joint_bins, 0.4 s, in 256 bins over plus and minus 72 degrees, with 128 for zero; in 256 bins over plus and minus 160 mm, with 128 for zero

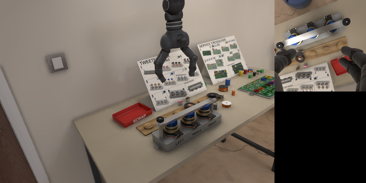R joints 133 14 -117 97 -71 40 113, 737 22 1130, 0 -1 -100, 55 84 -1, 104, tips 0 -68 177, 15 59 178, -15 59 178. Torso joints 581. Base. Camera 296 594 1382, 71 -58 -40, -66 -74 -11

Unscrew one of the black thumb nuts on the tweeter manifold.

126 114 134 123 131 129 170 124 128 137 128 128 116 128 128 116 128 128 128 128 128
